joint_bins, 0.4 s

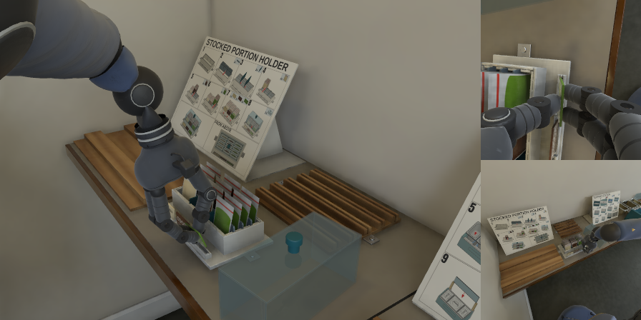R joints 151 36 -125 129 -72 25 -11, 611 -214 54, 23 -12 -96, -97 -9 -23, 0, tips 0 -10 176, 15 10 178, -15 10 178. Torso joints 280. Base. Camera 343 -853 518, 45 78 -44, 86 -50 -1

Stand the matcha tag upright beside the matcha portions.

124 128 129 128 130 125 130 0 128 126 129 128 129 128 128 130 129 128 128 128 128
